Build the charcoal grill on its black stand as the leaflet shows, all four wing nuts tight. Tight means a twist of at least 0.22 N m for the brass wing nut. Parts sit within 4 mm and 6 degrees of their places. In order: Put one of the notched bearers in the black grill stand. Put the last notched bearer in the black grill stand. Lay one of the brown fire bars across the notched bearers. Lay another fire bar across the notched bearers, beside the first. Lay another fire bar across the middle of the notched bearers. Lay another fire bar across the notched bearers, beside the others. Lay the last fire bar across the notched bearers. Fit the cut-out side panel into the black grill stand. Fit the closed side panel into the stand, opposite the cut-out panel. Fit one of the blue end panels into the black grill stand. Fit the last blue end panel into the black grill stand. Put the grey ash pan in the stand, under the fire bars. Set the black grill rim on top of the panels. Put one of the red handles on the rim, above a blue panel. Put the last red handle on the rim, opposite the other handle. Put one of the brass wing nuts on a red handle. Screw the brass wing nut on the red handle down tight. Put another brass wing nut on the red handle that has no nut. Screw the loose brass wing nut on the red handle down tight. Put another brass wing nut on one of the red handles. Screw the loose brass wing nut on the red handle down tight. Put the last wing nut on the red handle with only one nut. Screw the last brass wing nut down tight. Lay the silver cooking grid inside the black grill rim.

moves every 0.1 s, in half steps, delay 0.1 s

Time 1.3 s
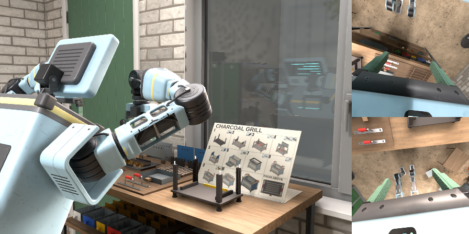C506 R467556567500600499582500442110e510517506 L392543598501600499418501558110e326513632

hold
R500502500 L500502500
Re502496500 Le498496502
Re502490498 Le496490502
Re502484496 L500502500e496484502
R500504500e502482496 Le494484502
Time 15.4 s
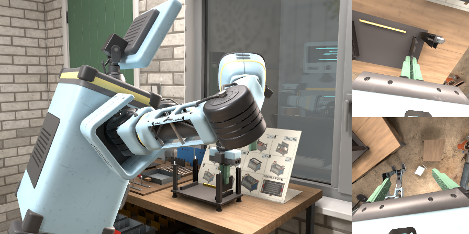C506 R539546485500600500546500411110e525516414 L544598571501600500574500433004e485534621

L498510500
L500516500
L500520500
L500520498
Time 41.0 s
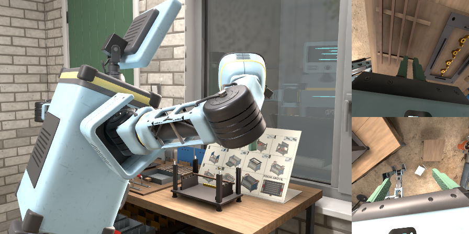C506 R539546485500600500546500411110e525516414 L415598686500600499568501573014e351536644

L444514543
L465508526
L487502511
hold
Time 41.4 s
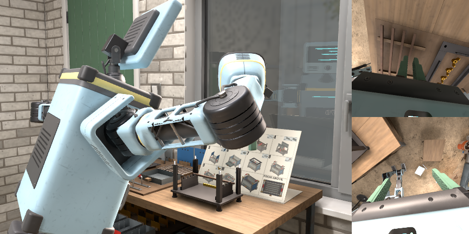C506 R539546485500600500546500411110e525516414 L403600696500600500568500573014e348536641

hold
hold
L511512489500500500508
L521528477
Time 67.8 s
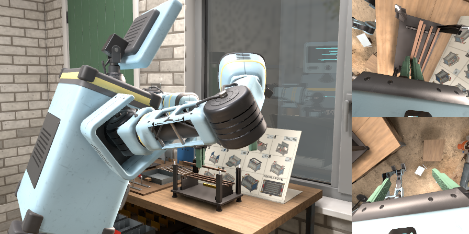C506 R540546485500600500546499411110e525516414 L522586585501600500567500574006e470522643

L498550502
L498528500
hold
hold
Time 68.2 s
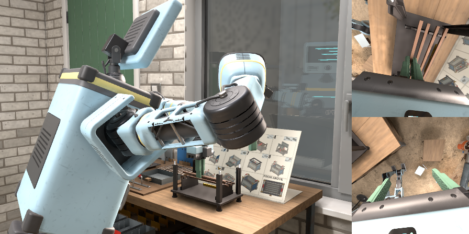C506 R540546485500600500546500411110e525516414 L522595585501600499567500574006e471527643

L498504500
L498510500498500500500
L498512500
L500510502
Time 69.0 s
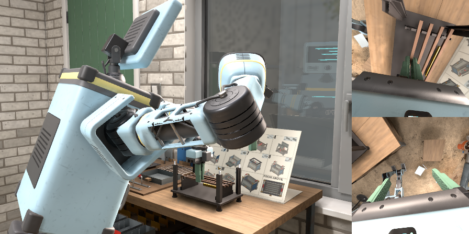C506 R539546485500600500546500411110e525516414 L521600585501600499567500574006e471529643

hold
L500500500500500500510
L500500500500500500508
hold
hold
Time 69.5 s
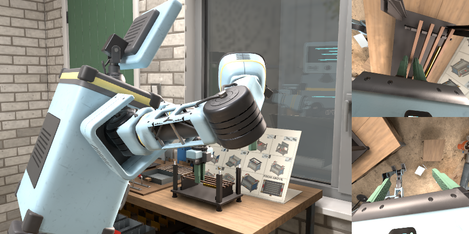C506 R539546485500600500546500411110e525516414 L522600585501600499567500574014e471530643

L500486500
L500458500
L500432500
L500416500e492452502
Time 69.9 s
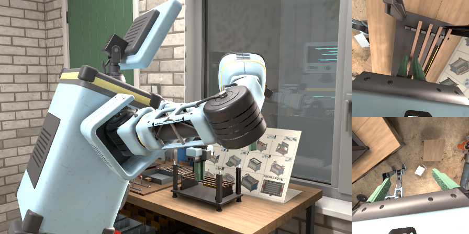C506 R540546485500600500546500411110e525516414 L521596585501600499567500574014e470528643

L491418512e484454509
L476428531e465460526
L455452554
L440476575
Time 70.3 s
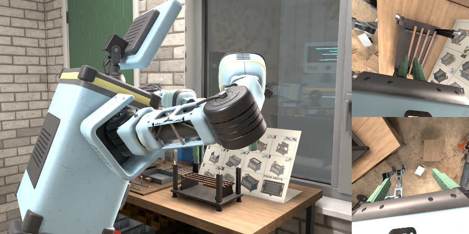C506 R540546485500600500546500411110e525516414 L519579588501600499568500574014e466519646

L432496585
L430504587e405506557
L428508585e399506551
L428510583
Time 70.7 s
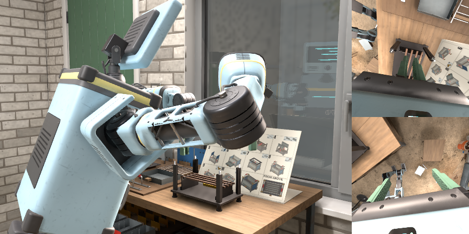C506 R539546485500600500546500411110e525516414 L505576605502600499567500574014e447519659

L424516580
L424516578
L422520576500500502500
L420520574
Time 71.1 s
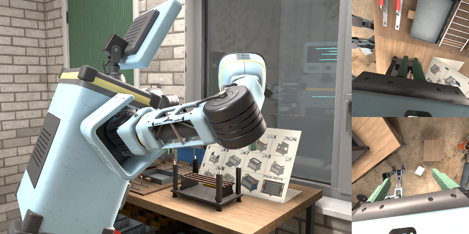C506 R539546485500600500546500411110e525516414 L489579623502600499567499574014e424523667

L418520572
L418518570
L415520568
L413520566
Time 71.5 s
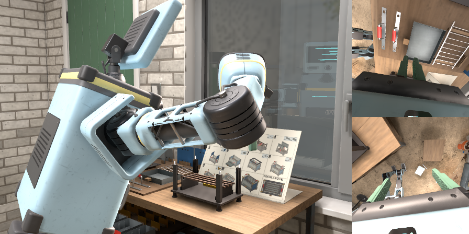C506 R539546485500600500546500411110e525516414 L471584639501600499567500574014e399529668

L411518562
L409518558
L407520553500502500500e398522451
L403520551e403526445
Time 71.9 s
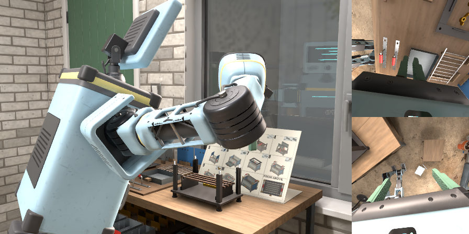C506 R539546485500600500546500411110e525516414 L452588653501600500567500574014e374533661

L402520547e409522437
L402518545e419518434
L400522543e427516432
L400520539e435518431
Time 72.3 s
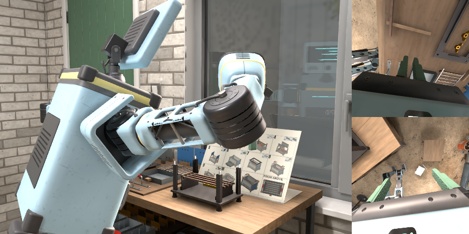C506 R539546485501600500546500411110e525516414 L430592664501600500568499573014e354538647

L400518539
L396520537
L398518537e457504438
L398520537e467504446
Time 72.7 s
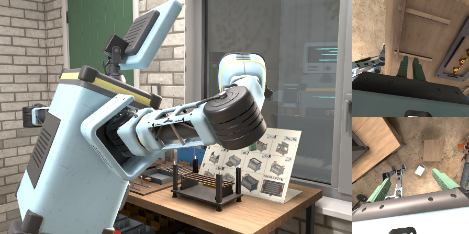C506 R539546485500600500546500411110e525517414 L408596672501600500568499573014e341540632

L410518534e476506457
L431514525
L459506516
L484502507
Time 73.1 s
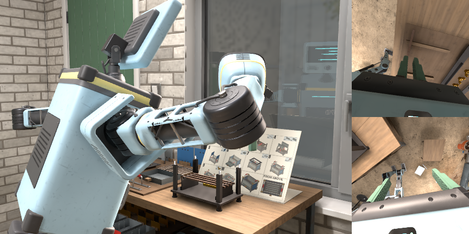C506 R539546485500600500546500411110e525516414 L389600679501600500568500573014e336542622

hold
hold
hold
L511512489500500500508
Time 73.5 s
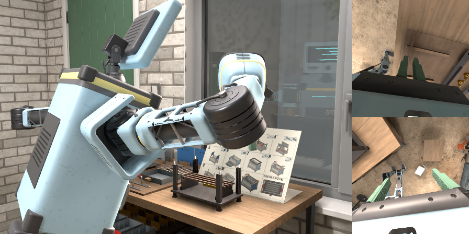C506 R539546485500600500546500411110e525516414 L387600680500600500568500573014e336541622

L523528477
L527542473
L525548477500500502500e504510506
L515544485e506516506
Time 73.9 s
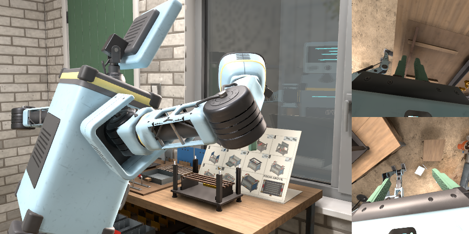C506 R539546485500600500546500411110e525516414 L391607676500600500568500573022e336542622

L506534494e504510504
L500520500
hold
hold
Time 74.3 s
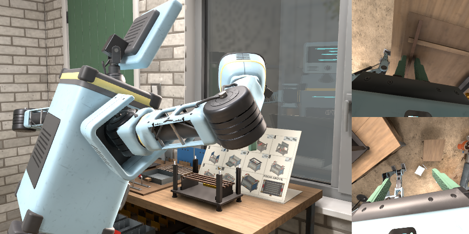C506 R539546485500600500546500411110e525517414 L392613675499600500568500573022e337544623

hold
L500500500500500500478
hold
hold
hold
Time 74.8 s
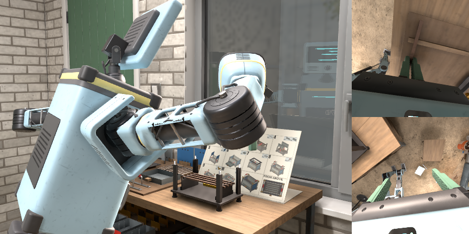C506 R539546485500600500546500411110e525516414 L392613675499600500568500573006e337544623

L502486498
L508462498
L530448493
L565452487e520496537
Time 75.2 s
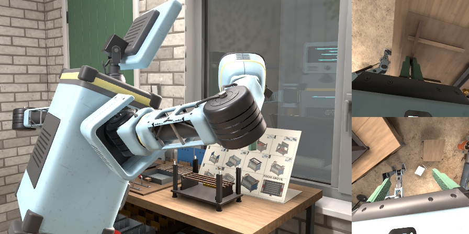C506 R539546485500600500546499411110e525516414 L394608674500600500568500573006e336542623

L591462482e533502556
L601468483e543498566
L601472479e553496571
L599472477
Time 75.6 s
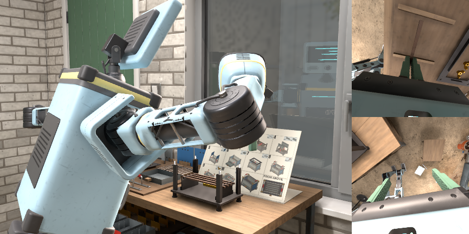C506 R540546485500600499546499411110e525516414 L413600671499600500568500573006e343542634

L599470475
L599472473
L598472471
L596470467
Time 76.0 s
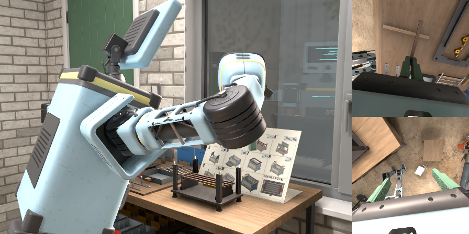C506 R539546485500600500546499411110e525516414 L435594665500600500568500573006e357538649

L594470463
L594470461
L592470457500500500500
L589470450
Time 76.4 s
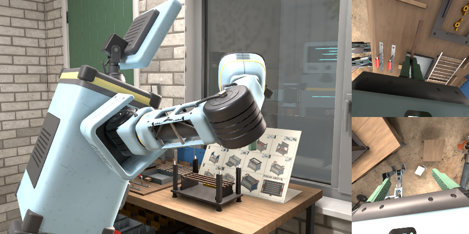C506 R539546485500600500546499411110e525516414 L456587656500600500568500573006e376533661

L585470446e601470527
L581470442e597466519
L579470438e602468511
L577472434500500498500e602466503
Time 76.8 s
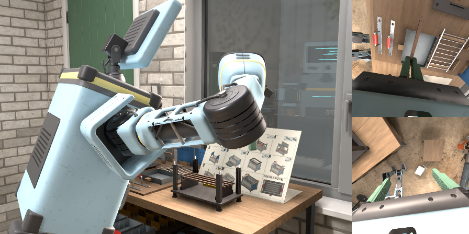C506 R539546485500600500546499411110e525516414 L474581644500600500568501573006e398527668

L574476430
L572482423
L566492419500498500500
L564494415
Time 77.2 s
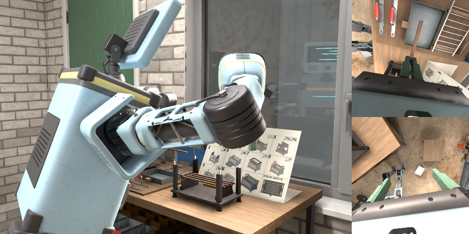C506 R539546485500600500546499411110e525516414 L490577628500600500568500573006e420520667

L560496413e600482469
L556498411e596476461
L554496411500500498500
L554494411
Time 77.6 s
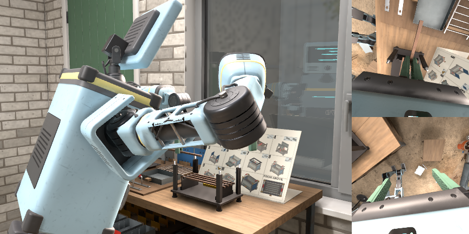C506 R539546485500600500546499411110e525516414 L503576609500600500567500574006e442517661

L553500408
L551498406
L544514416e573498440
L535540436
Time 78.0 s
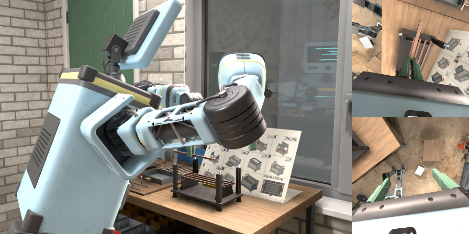C506 R540546485500600500546499411110e525516414 L514576588500600500567500574006e461515649

L522560461500500498500
L509566484
L500562500
L498554502
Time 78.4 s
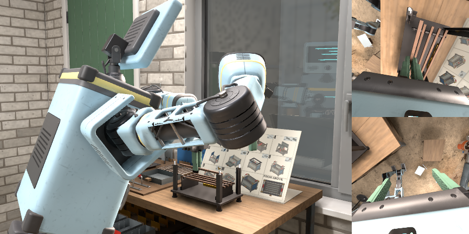C506 R540546485500600500546499411110e525516414 L518588581501600500567500574006e471520642

L498536502
L500516500
Le502494496
hold
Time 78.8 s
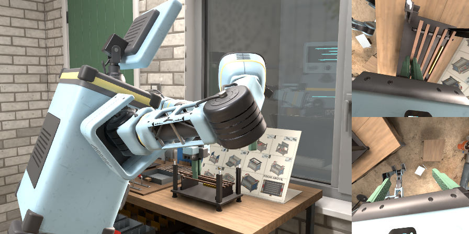C506 R539546485500600500546500411110e525516414 L518595581501600500567500574006e471525642

hold
hold
L500506498
L500512498498500500500
L498514498
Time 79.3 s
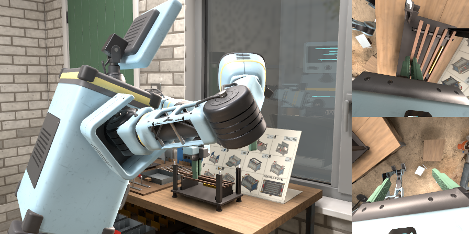C506 R539546485500600500546500411110e525516414 L518595581501600500567500574006e471524641

L498512500
L500516500
L500520500
L500514500
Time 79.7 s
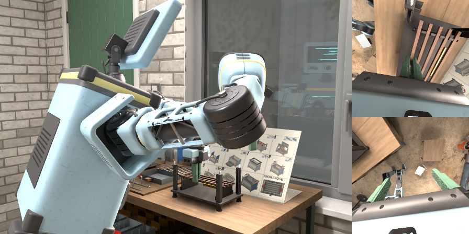C506 R539546485500600500546500411110e525516414 L518599581501600499567500574006e472526642

hold
hold
L500500500500500500510
L500500500500500500508
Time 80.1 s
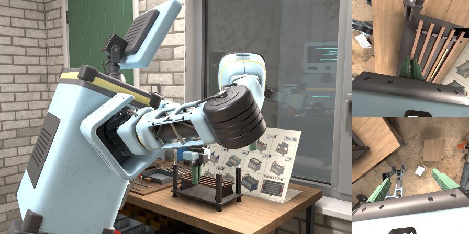C506 R539546485500600500546500411110e525516414 L518600581501600499567500574006e472527641

hold
hold
L500496500
L500472500
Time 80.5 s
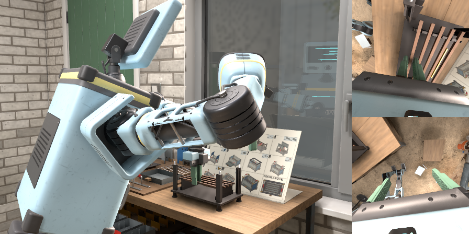C506 R539546485500600500546500411110e525516414 L518600581501600499567500574014e472527641

L500442500
L500422500
L498414504e486450505
L485422521500498500500e471452519
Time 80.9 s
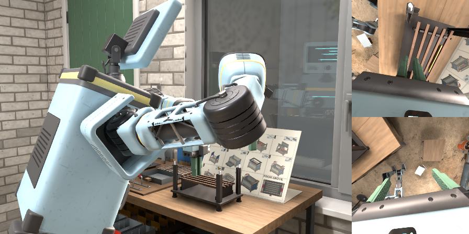C506 R539546485500600500546500411110e525516414 L518590581501600499567500574014e471522642

L468436544500496500500
L451464568500494500500
L440490585500492502500
L433502591500492502500e407506563
